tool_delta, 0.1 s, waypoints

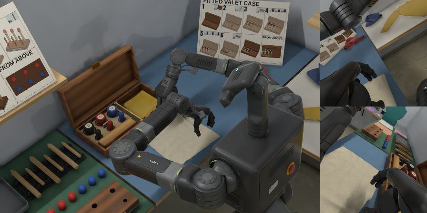R -25 1414 1471, 10 99 -9, -69 0 -73, 55, tips 15 12 124, 24 82 126, 6 82 125, -10 40 66, -21 40 59. L 112 1413 1337, 12 99 -11, -69 0 -73, 55, tips 15 -12 124, 24 -82 126, 6 -82 125, -10 -40 66, -21 -39 60. Base. Camera 1496, -3 69 72, 100 5 0

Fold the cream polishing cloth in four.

R495531514498487504499t500500500i500500500m500500500r500500500l501500499 L493537512501485505499t500500500i500500500m500500500r500500500l500500500 B500500500
